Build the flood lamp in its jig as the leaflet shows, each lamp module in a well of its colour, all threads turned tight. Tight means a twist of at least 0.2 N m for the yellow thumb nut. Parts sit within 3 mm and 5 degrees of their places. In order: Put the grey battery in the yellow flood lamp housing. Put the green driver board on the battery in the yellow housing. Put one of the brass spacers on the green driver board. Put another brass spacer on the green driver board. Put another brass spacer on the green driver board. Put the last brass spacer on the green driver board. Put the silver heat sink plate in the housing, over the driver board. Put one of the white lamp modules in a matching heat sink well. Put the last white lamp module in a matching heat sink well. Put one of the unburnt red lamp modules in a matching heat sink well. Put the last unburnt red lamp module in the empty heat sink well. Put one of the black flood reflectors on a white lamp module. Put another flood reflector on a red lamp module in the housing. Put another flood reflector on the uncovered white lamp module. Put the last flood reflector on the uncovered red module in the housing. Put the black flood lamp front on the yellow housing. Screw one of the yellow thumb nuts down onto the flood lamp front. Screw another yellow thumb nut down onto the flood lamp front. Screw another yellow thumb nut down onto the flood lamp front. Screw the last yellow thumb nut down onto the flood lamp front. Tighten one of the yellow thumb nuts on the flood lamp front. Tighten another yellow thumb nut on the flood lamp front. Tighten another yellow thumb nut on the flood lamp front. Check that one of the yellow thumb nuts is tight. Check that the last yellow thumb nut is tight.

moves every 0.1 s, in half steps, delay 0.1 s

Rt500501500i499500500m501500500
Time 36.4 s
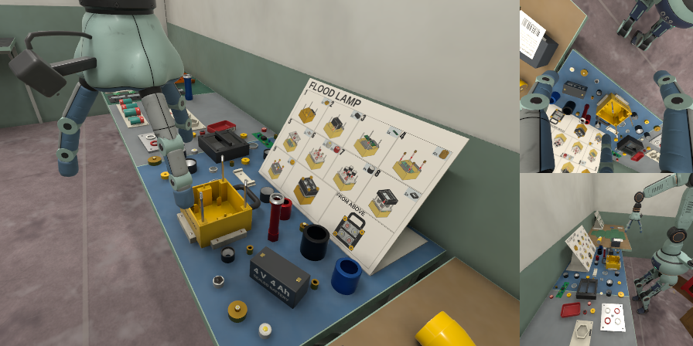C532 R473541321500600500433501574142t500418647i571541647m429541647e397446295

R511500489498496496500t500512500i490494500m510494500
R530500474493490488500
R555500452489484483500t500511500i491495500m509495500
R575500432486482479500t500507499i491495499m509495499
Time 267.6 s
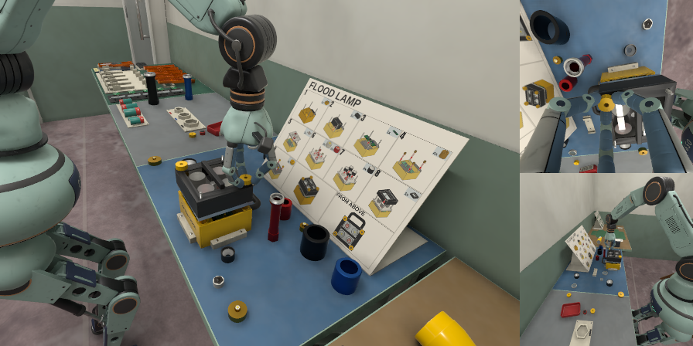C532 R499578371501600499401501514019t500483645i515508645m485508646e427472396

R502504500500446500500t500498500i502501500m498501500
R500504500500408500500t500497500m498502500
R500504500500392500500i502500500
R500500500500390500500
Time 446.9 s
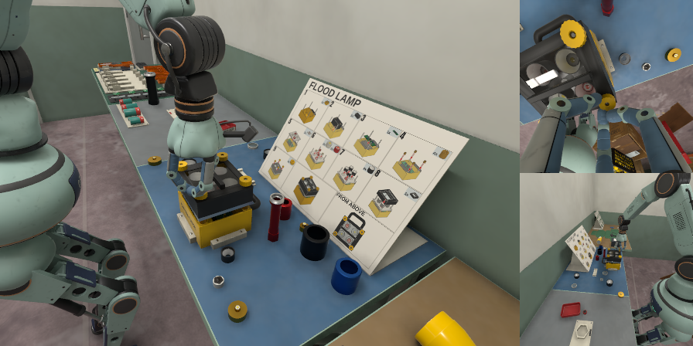C532 R479579360499600500464500407014t500487644i487511631m489490639e418464392

R498496494t500491502i529504514m489523508
Ri525504510m488517507
R502502496t500495500
R502500498t500499500i516505507m497507502
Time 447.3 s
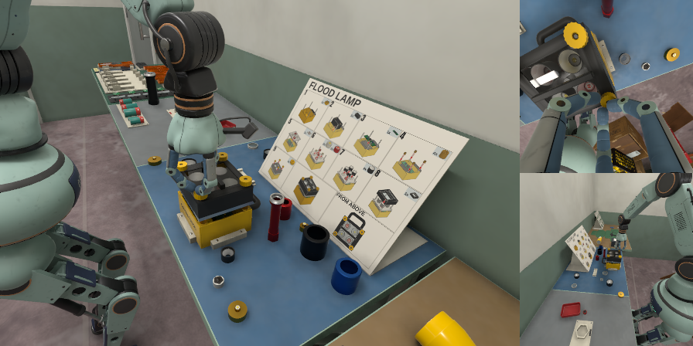C532 R478577359500600500463500407016t500480645i505507640m482506645e417463392

R502486500i518505507
R500472500i517505507
R500462500t500498501i510503503m500501500
R500462500i500501500
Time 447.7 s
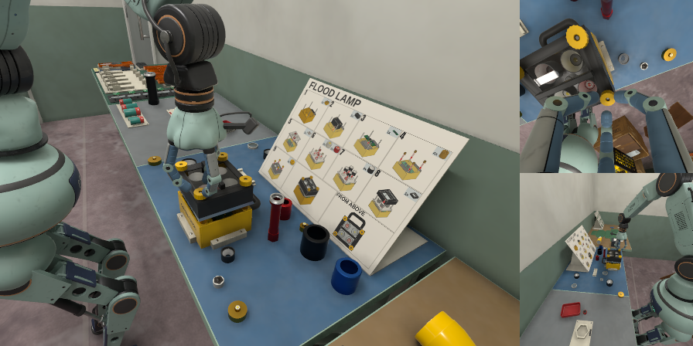C532 R479574359500600500463500407030t500479645i521511646m479513647e416462393

R500478500t500497501
Ri496500499
hold
hold
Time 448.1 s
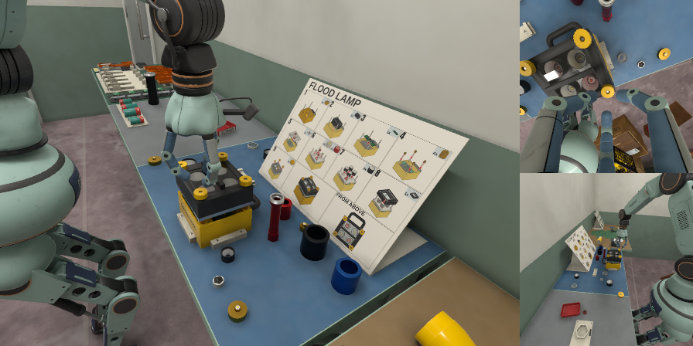C532 R479569359500600500463500407033t500476646i522512647m479513647e413461394

R500500500
hold
hold
R500502500
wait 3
R494474506t500488500i510506500m489506500
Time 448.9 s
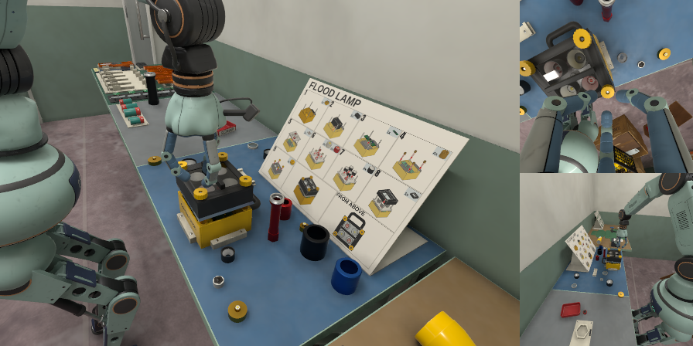C532 R479569359500600500464500407033t500476646i521512647m479513647e414461394

R489444517t500476500i521512500m479512500
R486420525t500466500i530517500m470517500
R484412527
R486420523
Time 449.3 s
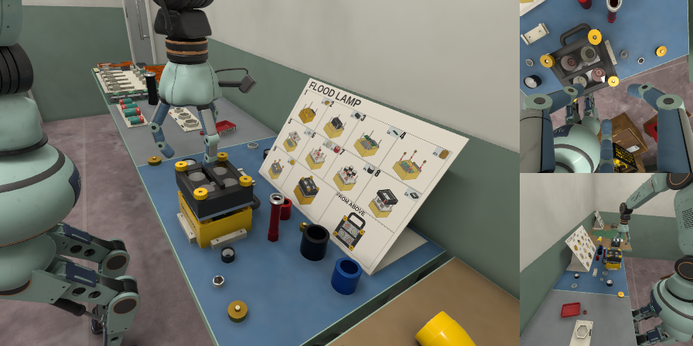C532 R476556363500600500463500407083t500449647i542525647m458525647e407457397

R489440519
R495468510
hold
hold
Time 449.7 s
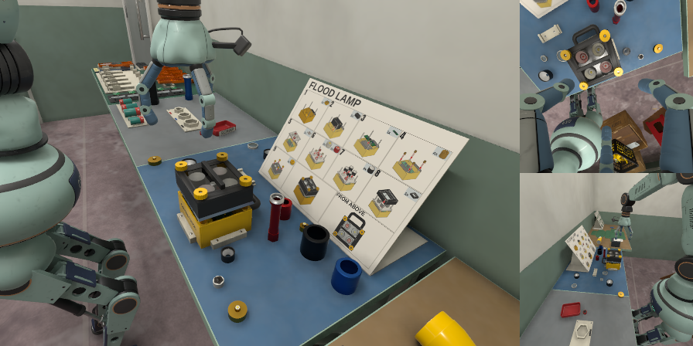C532 R474545367500600500463500407103t500441646i552530647m448530647e400453401

hold
hold
hold
hold
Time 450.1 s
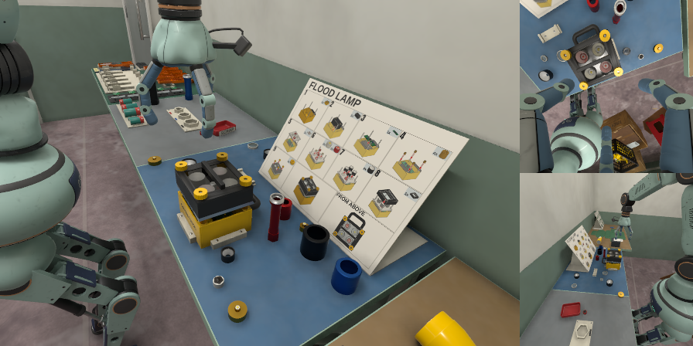C532 R474545367500600500463500407104t500441646i552530647m448530647e400453401

hold
hold
hold
hold
